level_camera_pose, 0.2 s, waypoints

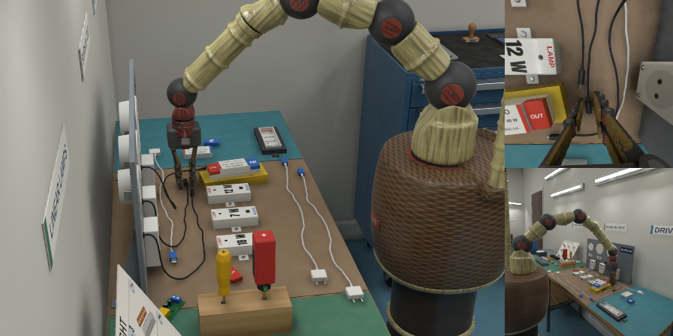R -196 961 1780, -2 100 7, -98 0 -19, 19. Base. Camera 982, 0 46 89, 100 0 0
R451740695498600507402500481019 B500500500

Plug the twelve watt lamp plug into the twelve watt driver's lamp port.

R451740695498600507402500481000
